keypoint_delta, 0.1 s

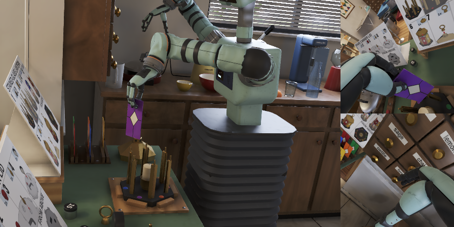R -42 201 1821, 0 100 0, -97 0 -24, 81, tips 13 -10 103, 18 89 104, 3 90 105. L -67 361 1212, 0 100 0, 59 0 81, 0, tips 13 -34 104, 18 -45 104, 4 -44 104. Base. Camera 649, 3 30 95, 99 -11 0

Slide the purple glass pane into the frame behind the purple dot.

R500500500t500500500i500500500 L524497453501499504502499493t500491497i499505498m500504498 B500500500
